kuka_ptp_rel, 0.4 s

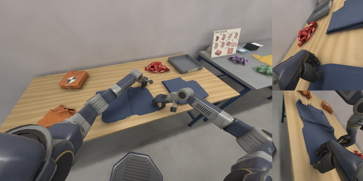R joints 48 63 -93 88 82 -54 -34, 485 -96 837, 0 0 -100, 35 94 0, 23, tips 15 28 124, 21 66 125, 4 66 125, -13 66 122, -27 68 109. L joints 6 59 -55 47 37 -54 12, 680 26 836, 0 0 -100, -93 36 0, 22, tips 15 -28 124, 21 -66 126, 4 -66 125, -13 -66 121, -28 -68 109. Torso joints 571. Base. Head 9 49. Camera 111 11 1430, 65 10 -75, 15 -99 0

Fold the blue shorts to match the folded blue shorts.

R: PTP_REL {A1 -0.48, A2 -0.18, A3 0.06, A4 -0.47, A5 -0.12, A6 0.14, A7 -0.01}
R: GRIP(13.9)
R: SET_thumb({thumb_x -0.1, thumb_y 5.0, thumb_z 0.0})
R: SET_index({index_x 0.7, index_y -4.1, index_z -0.1})
R: SET_middle({middle_x 0.0, middle_y -4.3, middle_z -0.1})
R: SET_ring({ring_x 0.0, ring_y -6.1, ring_z 0.0})
R: SET_little({little_x 0.0, little_y -4.2, little_z 0.0})
L: PTP_REL {A1 -0.01, A2 -0.14, A3 -0.01, A4 0.01, A5 -0.08, A6 0.07, A7 0.04}
L: GRIP(13.2)
L: SET_thumb({thumb_x -0.2, thumb_y -4.6, thumb_z -0.2})
L: SET_index({index_x 0.0, index_y 6.1, index_z 0.0})
L: SET_middle({middle_x -0.8, middle_y 4.8, middle_z 0.0})
L: SET_ring({ring_x 0.0, ring_y 5.1, ring_z 0.0})
L: SET_little({little_x -0.1, little_y 5.2, little_z 0.0})
